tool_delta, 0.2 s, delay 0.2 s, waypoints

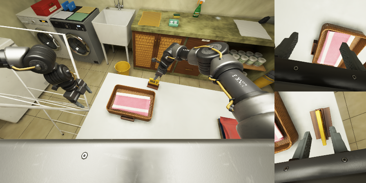R 156 652 555, -24 97 9, 35 0 94, 40. L -304 528 280, 13 99 -3, 21 0 98, 90. Base. Head 0 58. Camera 790, 0 85 53, 100 0 0

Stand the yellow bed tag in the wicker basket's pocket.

R497500512500500500495 L500500500500500500500 B500500500 E501500
